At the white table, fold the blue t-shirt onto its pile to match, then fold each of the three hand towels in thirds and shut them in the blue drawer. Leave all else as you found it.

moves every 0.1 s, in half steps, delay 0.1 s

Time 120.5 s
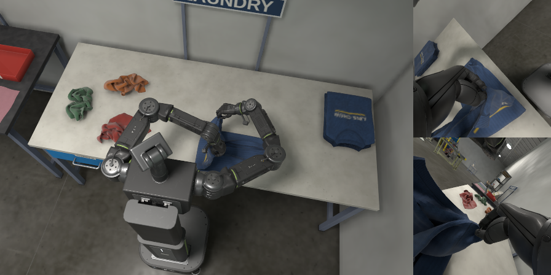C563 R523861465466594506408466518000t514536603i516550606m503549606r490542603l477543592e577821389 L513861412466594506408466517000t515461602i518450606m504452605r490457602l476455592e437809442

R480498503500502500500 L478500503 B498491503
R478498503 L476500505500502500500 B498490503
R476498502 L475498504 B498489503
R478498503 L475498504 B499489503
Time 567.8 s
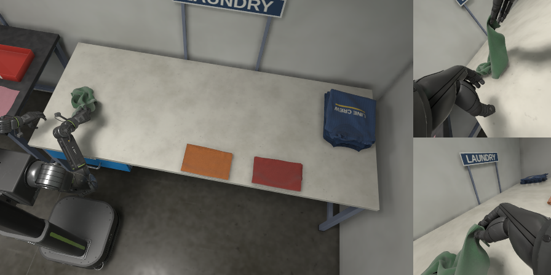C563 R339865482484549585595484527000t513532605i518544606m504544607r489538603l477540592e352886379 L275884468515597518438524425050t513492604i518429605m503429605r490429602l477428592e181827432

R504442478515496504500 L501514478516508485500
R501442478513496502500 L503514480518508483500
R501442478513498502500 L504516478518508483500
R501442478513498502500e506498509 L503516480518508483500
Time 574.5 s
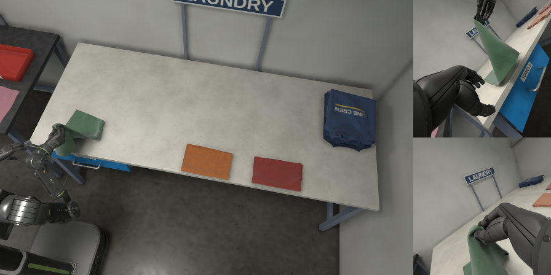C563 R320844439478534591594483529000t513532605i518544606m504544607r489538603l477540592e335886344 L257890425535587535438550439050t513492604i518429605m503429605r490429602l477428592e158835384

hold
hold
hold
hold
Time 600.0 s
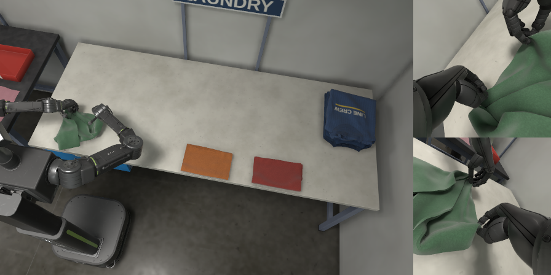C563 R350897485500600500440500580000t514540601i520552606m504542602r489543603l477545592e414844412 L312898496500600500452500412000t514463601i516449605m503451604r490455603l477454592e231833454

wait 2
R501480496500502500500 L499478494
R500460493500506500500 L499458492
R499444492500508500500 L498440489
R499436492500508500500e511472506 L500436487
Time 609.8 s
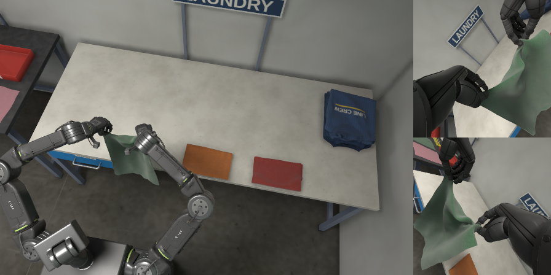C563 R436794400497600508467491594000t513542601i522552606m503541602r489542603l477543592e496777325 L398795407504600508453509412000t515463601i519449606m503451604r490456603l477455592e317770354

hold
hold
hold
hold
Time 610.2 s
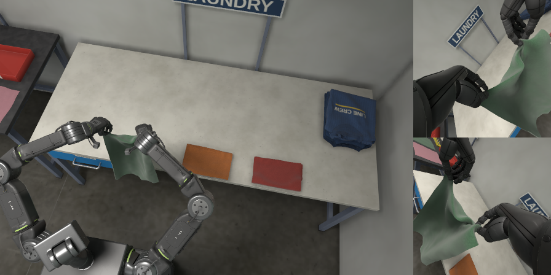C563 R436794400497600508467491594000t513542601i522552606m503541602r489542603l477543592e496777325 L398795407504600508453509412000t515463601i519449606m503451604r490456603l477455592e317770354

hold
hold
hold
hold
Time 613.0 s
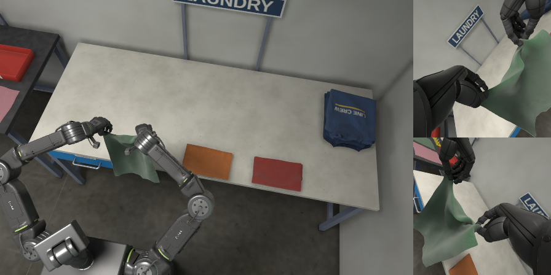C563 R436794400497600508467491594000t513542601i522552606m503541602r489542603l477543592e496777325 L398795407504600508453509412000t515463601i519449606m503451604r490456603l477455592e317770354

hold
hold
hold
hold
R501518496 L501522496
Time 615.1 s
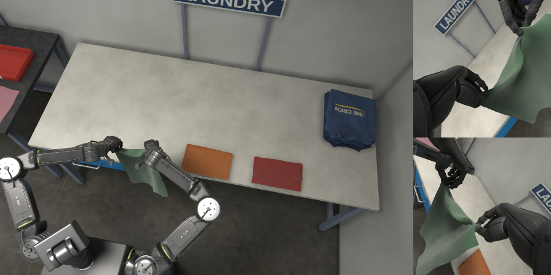C563 R439831400497600508467491594000t513542601i522552606m503541602r489542603l477543592e505792324 L400838407504600507457508410000t515463601i519449606m503451604r490456603l477455592e315785361

R502558497 L502570497
R502542497 L502552497
R502524497500500500500 L501528496
hold
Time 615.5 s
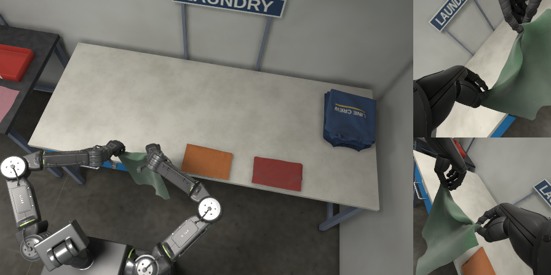C563 R440840400497600508468491594000t513542601i522552606m503541602r489542603l477543592e506796324 L400848407504600507458508410000t515463601i519449606m503451604r490456603l477455592e317789363

hold
R500498497
hold
hold
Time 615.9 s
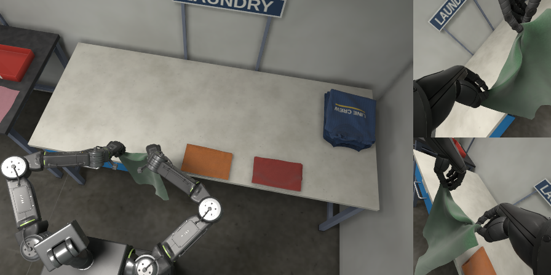C563 R440840399497600508467491594000t513542601i522552606m503541602r489542602l477543592e506797324 L400849407504600507457508410000t515463601i519449606m503451604r490456603l477455592e317790363

hold
R498498499
hold
hold
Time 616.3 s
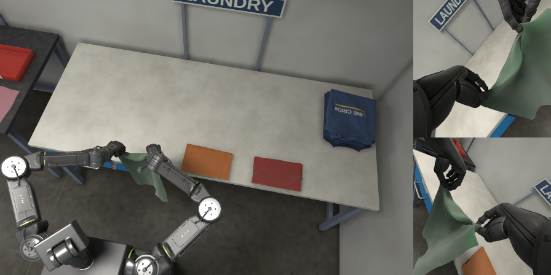C563 R440840400497600508467491594000t513542601i522552606m503541602r489542603l477543592e506797324 L400849407504600507457508410000t515463601i519449606m503451604r490456603l477455592e317790363

R498498499
B504500500
B510500500
B519500500
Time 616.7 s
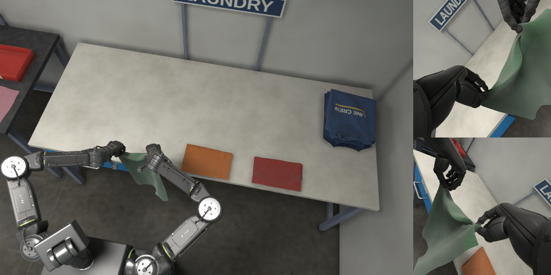C563 R440840400497600508467491594000t513542601i522552606m503541602r489542602l477543592e506797325 L400848407504600508457508410000t515463601i519449606m503451604r490456603l477455592e317790364

L500502503500498500500 B527499499
B535499499
B541499499
B547499499
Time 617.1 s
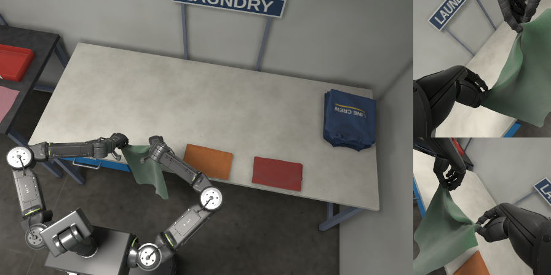C563 R443840413497600508468491594000t513542601i522552606m503541602r489542602l477543592e508797335 L403849420504600508458508410000t515463601i519449606m503451604r490456603l477455592e319790374

B551499499
B554499499
L498500499 B556499499
B556499499
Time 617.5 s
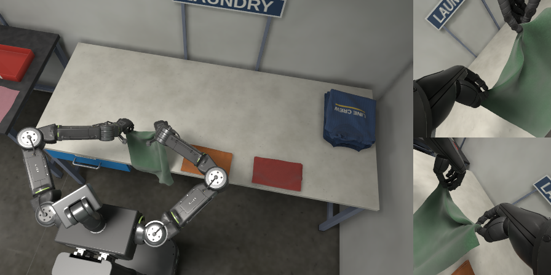C563 R447840433497600508468491594000t513542601i522552606m503541602r489542602l477543592e512797355 L408849441504600508458508410000t515463601i519449606m503451604r490456603l477455592e324790395

B555499499
B553499499
B549499500
B544499500
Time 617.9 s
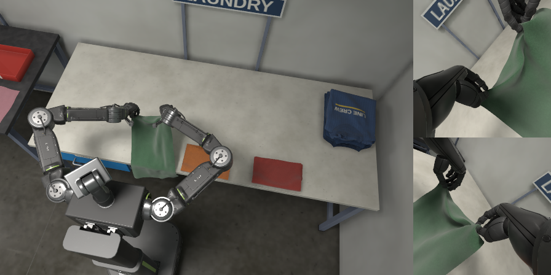C563 R452840455497600508468492594000t513542601i522552606m503541602r489542603l477543592e517797377 L413849463504600508458508410000t515463601i519449606m503451604r490456603l477455592e329790417

B539499499
R499496494 B532500499
B524500499
B516500500
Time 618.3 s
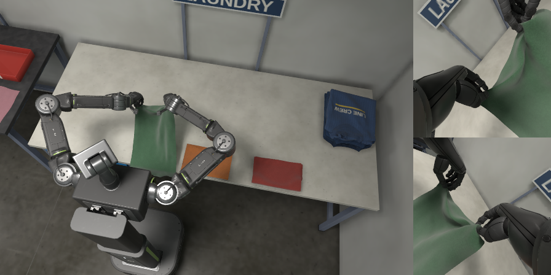C563 R456840470497600508468492594000t513542601i522552606m503541602r489542603l477543592e521797393 L416849478504600507457508410000t515463601i519449606m503451604r490456603l477455592e332790434

B508500500
hold
hold
hold
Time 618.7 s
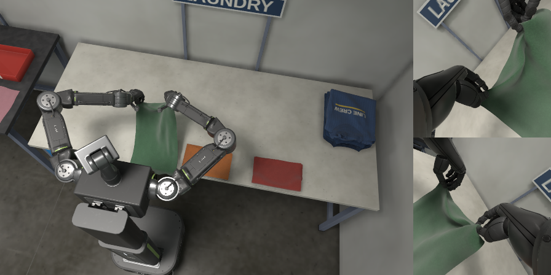C563 R456840473497600508468491594000t513542601i522552606m503541602r489542602l477543592e522797397 L417849480504600508457508410000t515463601i519449606m503451604r490456603l477455592e333790438

hold
hold
hold
hold
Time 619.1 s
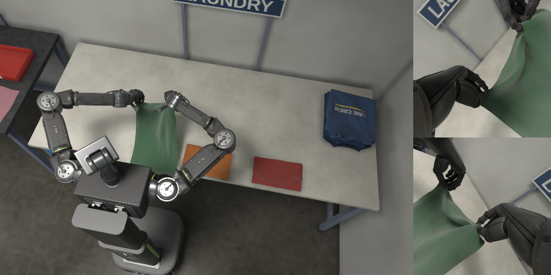C563 R456840473497600508468492594000t513542601i522552606m503541602r489542603l477543592e521797397 L417849481504600507457508410000t515463601i519449606m503451604r490456603l477455592e333790438

hold
hold
hold
hold
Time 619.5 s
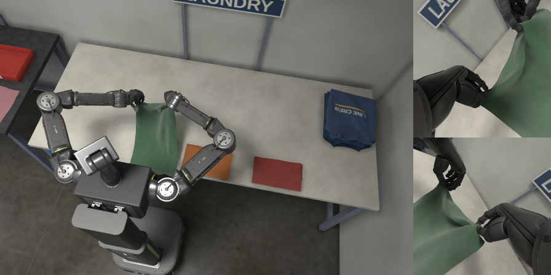C563 R456840473497600508468491594000t513542601i522552606m503541602r489542602l477543592e521797397 L417849480504600508457508410000t515463601i519449606m503451604r490456603l477455592e333790438

hold
hold
hold
hold
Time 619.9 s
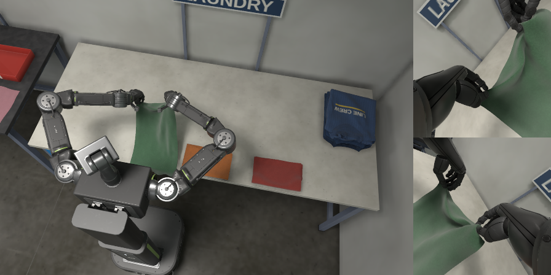C563 R456840473497600508468491594000t513542601i522552606m503541602r489542603l477543592e521797397 L417849481504600508457508410000t515463601i519449606m503451604r490456603l477455592e333790438

hold
hold
hold
hold
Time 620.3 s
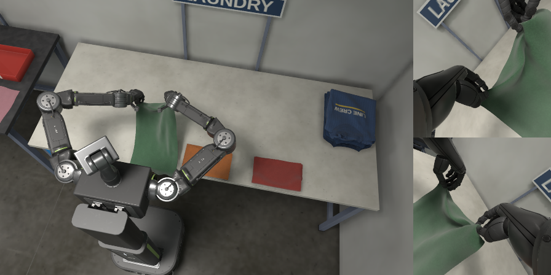C563 R456840473497600508468491594000t513542601i522552606m503541602r489542603l477543592e521797397 L417849481504600508457508410000t515463601i519449606m503451604r490456603l477455592e333790438

hold
hold
hold
hold
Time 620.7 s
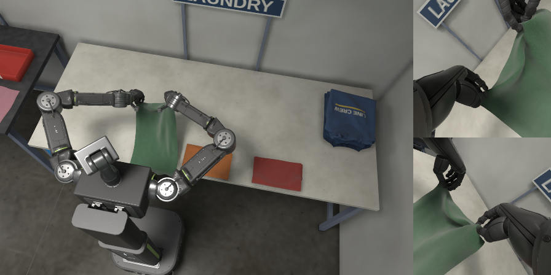C563 R456840473497600508468491594000t513542601i522552606m503541602r489542602l477543592e521797397 L417849481504600508457508410000t515463601i519449606m503451604r490456603l477455592e333790438

hold
hold
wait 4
R502514511 L500512510
R504530525 L500526520
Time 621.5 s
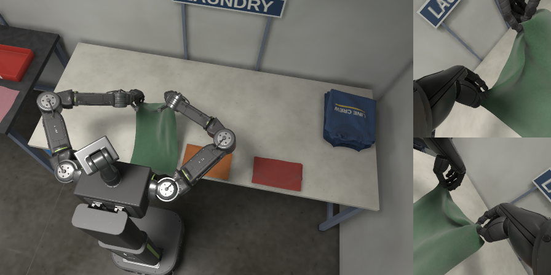C563 R456840473497600508468491594000t513542601i522552606m503541602r489542602l477543592e521797397 L417849481504600508457508410000t515463601i519449606m503451604r490456603l477455592e333790438

R506544539 L500538530
R507548545 L499542534
R508548543 L500542537
R506546542502498501500 L499542534
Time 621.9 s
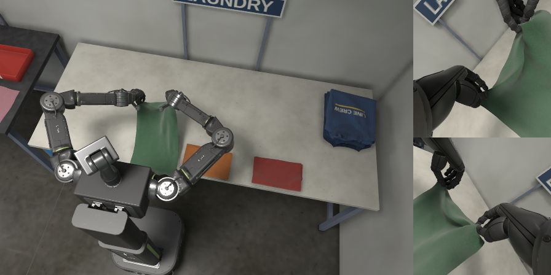C563 R457848480497600508468492594000t513542601i522552606m503541602r489542602l477543592e519801401 L417856486504600507457508410000t515463601i519449606m503451604r490456603l477455592e335794440

R507546540 L500540533503498500500
R507546540 L500542533
R507548540 L502542531
R508546536 L500540530e520524510
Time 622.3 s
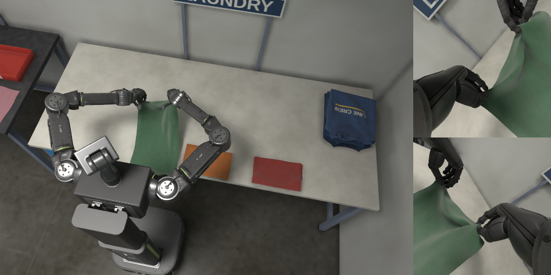C563 R458854486497600508467492594000t513542601i522552606m503541602r489542602l477543592e517804403 L417862491503600508458509410000t515463601i519449606m503451604r490456603l477455592e337798441

R508546533 L502540527e521518508
R507544530 L504538525e521520508
R509544532 L504538525
R509546532 L502538524
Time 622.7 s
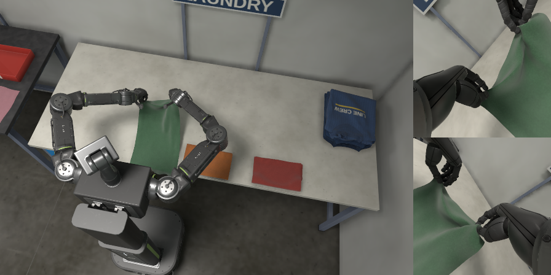C563 R460862492497600508467491594000t513542601i522552606m503541602r489542602l477543592e514809406 L418868496504600508458509410000t515463601i519449606m503451604r490456603l477455592e340801442

R509546532501500498500 L502538524
R507546530e472520524 L502540524
R509544532e470524523 L504538525e527526508
R507544530e470524520 L504540525
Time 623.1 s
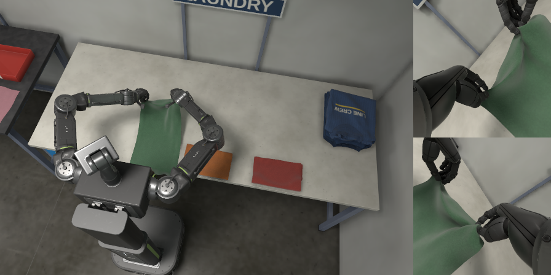C563 R461870497497600508467492594000t513542601i522552606m503541602r489542602l477543592e511813409 L418875500503600508458509410000t515463601i519449606m503451604r490456603l477455592e342805444

R507544530502502501500 L504538525
R507548528502506501500 L503540522
R507550528501508498500 L502542521
R507550528501508498500 L502542521
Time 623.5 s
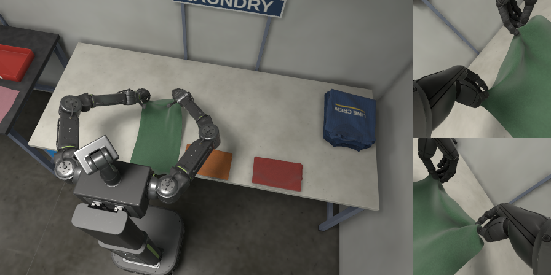C563 R462877503497600508469491595000t513542601i522552606m503541602r489542602l477543592e506817412 L419881505504600508458509410000t515463601i519449606m503451604r490456603l477455592e346809445

R507548528501508498500 L502540521
R508548526500508500500 L502542521
R506548525500508500500 L502540521
R506548525501508498500 L504542521
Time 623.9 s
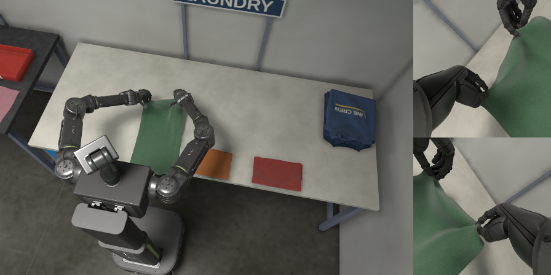C563 R463886508497600508473492596000t513542601i522552606m503541602r489542602l477543592e499823416 L419889509504600508458509410000t515463601i519449606m503451604r490456603l477455592e351815445

R505550526503508500500 L503540522
R506550529503510500500 L504540521
R505550526502510501500 L503538522
R505548526501510498500 L504536521
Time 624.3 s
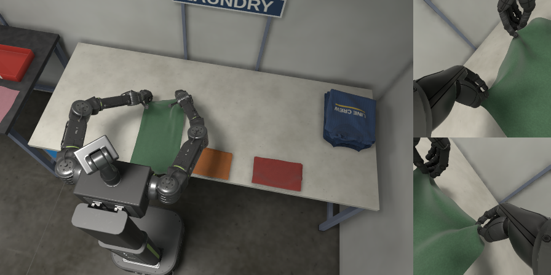C563 R464894513498600508477491597000t513542601i522552606m503541602r489542602l477543592e493828418 L420895513504600508458509410000t515463601i519449606m503451604r490456603l477455592e354819445

R504534515 L502526514
R501520506501504498500
hold
hold
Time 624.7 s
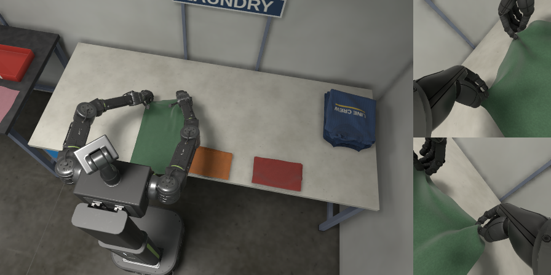C563 R465899516498600508481491598000t513542601i522552606m503541602r489542602l477543592e484833419 L420899515504600508458509410000t515463601i519449606m503451604r490456603l477455592e359824445

hold
L500498497
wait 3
R499494492 L499496494
R500494490
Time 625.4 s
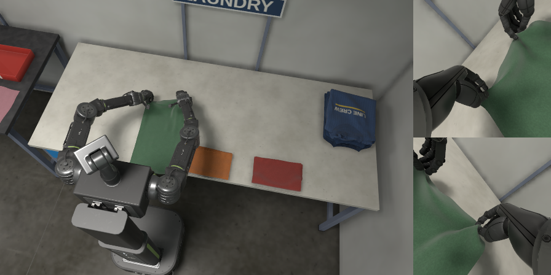C563 R465900516498600509481491598000t513542601i522552606m503541602r489542602l477543592e483834419 L420899515504600508458509410000t515463601i519449606m503451604r490456603l477455592e359824445

hold
hold
hold
hold
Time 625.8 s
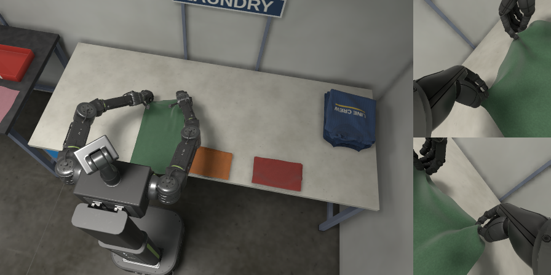C563 R465899515498600509481491598000t513542601i522552606m503541602r489542602l477543592e485833419 L420899515504600508458509410000t515463601i519449606m503451604r490456603l477455592e359824445

R499504494504500501500 L498506496
R501510496510500503500 L498512496
R502514494515500504500 L498518496
R504516495518500503500 L498520496
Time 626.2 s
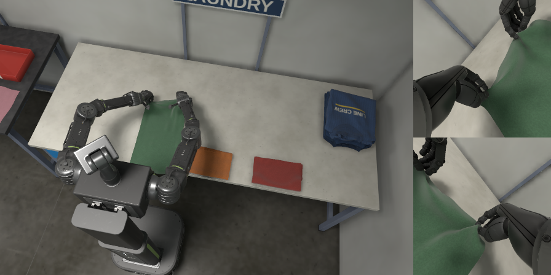C563 R465900516498599512481488597000t513542601i522552606m503542602r489542602l477543592e485834419 L420900515504600508458509410000t515463601i519449606m503451604r490456603l477455592e359824445

R504516495516500502500e512512494 L498522496
R502518494518500503500 L496522495e513516500
R504518495518500503500 L496522495
R503520492519500504500 L495522494
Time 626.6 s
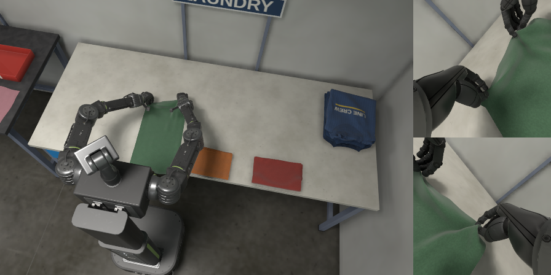C563 R466903516496598521481479596000t513542601i522552606m503542602r489542602l477543592e488836418 L420904515504600508458509410000t515463601i519449606m503451604r490456603l477455592e360827444

R503522492522500504500 L494522491
R500522493522500504500 L494522491
R499516492 L496516492
Lt501480490
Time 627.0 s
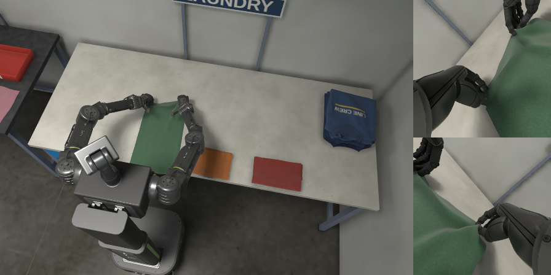C563 R466907516494595532482468593000t513543601i522552606m503542602r489542602l477543592e489840415 L419908515504600508458509410000t515463601i519449606m503451604r490456603l477455592e360829444

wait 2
Lm501508497
hold
Rt503515492i495482493m500499500l500501500 Lt501483491i498517493m501507497
Rt501503498i496489496m500503501r500505500l500505500 Lt499493497i498510496m500502498r500496500l500496500
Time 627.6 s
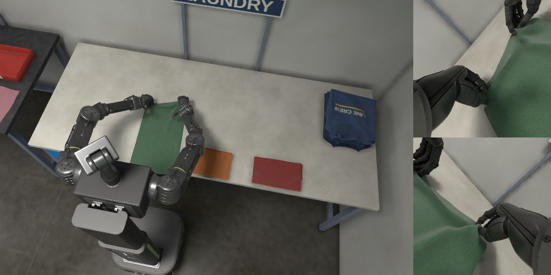C563 R466908516494594534482466592000t513543601i522552606m503542602r489542602l477543592e489843414 L419909514504600508458509410000t515463602i519449606m503451605r490456603l477455592e361830444

Rt500489502i496497498m500509502r500507500l500510500 Lt498506502i498502499m500498500r500493500l500495500
Rt501484504i497500499m500510503r500510500 Lt498511503i499499500m500496501r500493499l500493500
Rt501482504 Lt498512503r500494500l500494500
Rt502486503m500506502l500503500 Lt499508501i500498500m500498500
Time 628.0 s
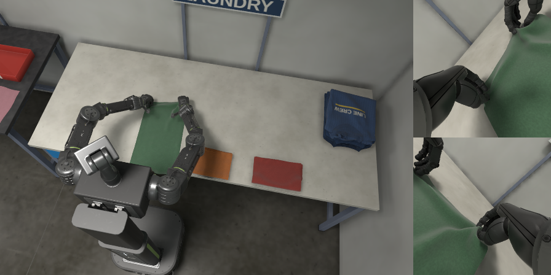C563 R466908516494594534482466592007t512532603i518552606m503550605r489550602l477552592e489843414 L419909514504600508458509410009t513470604i518449605m503448605r490450602l477448592e361830444

Rt501491501i499500499l500502500 Lt500502500
Rt501494500 Ll500499500
Rt500498499i499502499m501507500r500503500l500504500 Lt500502500i500497500m500497500r500497500l500496500
R499496494t500501499 L498496496
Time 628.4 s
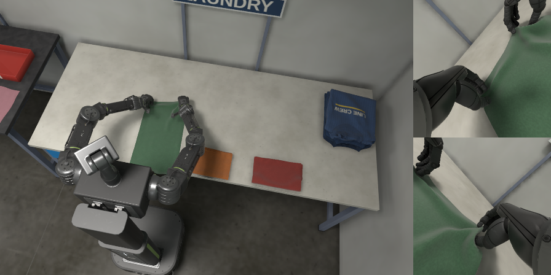C563 R466908516494594534482466592021t513520605i517554605m503553605r489553602l477555592e489843414 L419909514504600508458509410015t513475604i518447605m503447605r490447602l477445592e361830444

R499494494t500499500i499505500m501510500r500506500l500506500 Lt500505500i500495500m500495500r500495500l500495500
R499492494m501509500 L498492496t500504500i500496500m500496500r500496500l500496500
R498490493t500495500i499506499m501511500r500507500l500506500 L500492497t500504500i500496500m500496500r500496500l500496500
R498488493i499504499m501509500 L500488497t500505500i500495500m500495500r500495500l500495500
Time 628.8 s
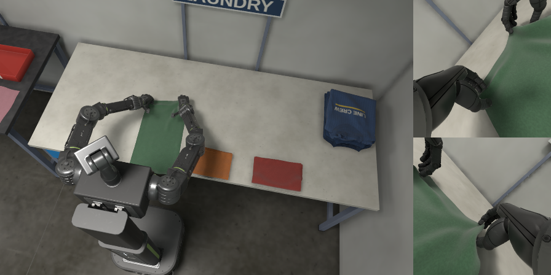C563 R467907516494594534482466592029t513520604i517562605m504561605r489559602l477561592e490843414 L419908514504600508458509410025t513479605i518442605m503442605r490441602l477440592e360829444

R496484495t500495500i499504499m501510500r500505500l500505500 L500486497
R496478495t500496500i499502500m501508500r500504500l500504500 L499480494t500506500i500495500m500494500r500494500l500495500
R496474492t500494500i499504500m501509500r500506500l500506500 L498474493t500504500m500497500r500497500
R497468488 L497468490t500506500i500494500m500495500r500494500l500495500
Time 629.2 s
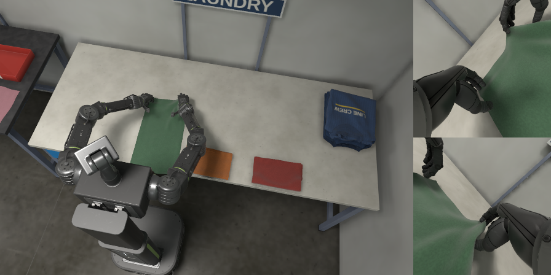C563 R466905516494594534482466592043t513514604i518570605m504569604r489566603l477567592e491842414 L419906514504600508458509410036t512485605i518436605m503436605r490435602l477434592e360828444

R498462483t500495500i499502500m500508500r500504500l500504500 L496462485t500504500i500496500r500497500
R495458476m500506501l500503500 L497458478t500505500i500495500m500495500r500495500l500495500
R494454468t500495500i498502500m500507501r500504500l501502500 L493454470
R491450458l501502500e552488474 L491450458t500505500i500496500m500495500r500495500l500496500e462460504
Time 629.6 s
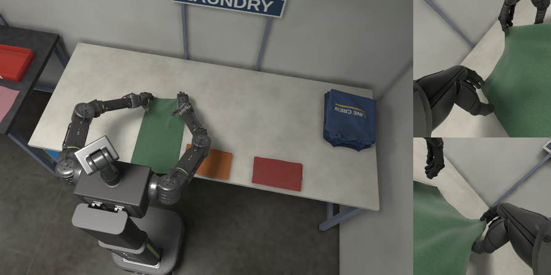C563 R466899514494594534482466592054t512509604i518574605m503576605r489570603l476573592e496841412 L419900512504600509458509410047t512490605i518431605m503431605r490430602l477428592e356825445

R491456458m501502500l500502500e545488476 L491456458i500497500
R493470470i499499500m501500500
Ri499498501m501499500 L496486482
Rt500505500i500496501m501500500r500497500l500498500
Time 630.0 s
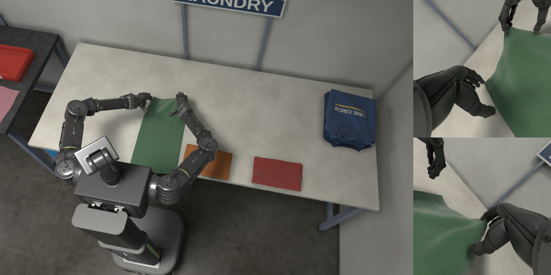C563 R465893509494594534482466592059t512506604i517576605m503578605r489573603l477575592e504840408 L418894507504600509458510410055t512494605i518427605m503427605r489426602l476425592e350819445

Rt501511500i500493500m500498500l500498500
Rt500499500i500499500m500495500r500501500l500502499
Ri500501500l500504499 L500498497
Rm501496500l500504499
